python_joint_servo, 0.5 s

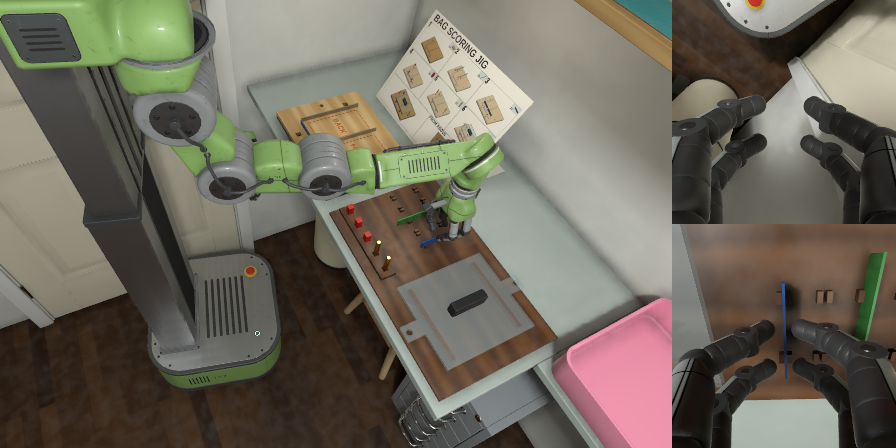R joints 3 19 54 25 41 -121 -66, 614 -223 940, 0 0 -100, -25 97 0, 13, tips 19 -14 147, 18 14 147, -18 15 146, -18 -15 146. L joints 6 -36 12 78 153 64 130, 169 241 601, -2 14 -99, -84 53 9, 29, tips 18 23 147, 18 -22 147, -18 -22 147, -18 23 147. Torso joints 777. Base. Camera 166 -769 1817, 18 55 -81, 98 -20 8
right.servo_j([0.046, 0.332, 0.939, 0.431, 0.718, -2.105, -1.150])
right.gripper.move(0.013)
right.move_thumb(0.019, -0.014, 0.147)
right.move_index(0.018, 0.014, 0.147)
right.move_middle(-0.018, 0.015, 0.146)
right.move_ring(-0.018, -0.015, 0.146)
left.servo_j([0.102, -0.626, 0.212, 1.358, 2.671, 1.118, 2.263])
left.gripper.move(0.029)
left.move_thumb(0.018, 0.023, 0.147)
left.move_index(0.018, -0.022, 0.147)
left.move_middle(-0.018, -0.022, 0.147)
left.move_ring(-0.018, 0.023, 0.147)
torso.move(0.777)
base.move(0.000, 0.000, 0.000)

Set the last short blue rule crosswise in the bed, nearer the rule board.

right.servo_j([0.043, 0.332, 0.925, 0.435, 0.709, -2.088, -1.156])
right.move_thumb(0.019, -0.014, 0.146)
right.move_middle(-0.018, 0.015, 0.147)
left.move_thumb(0.018, 0.023, 0.146)
left.move_index(0.018, -0.023, 0.146)
left.move_middle(-0.018, -0.023, 0.146)
left.move_ring(-0.018, 0.023, 0.146)
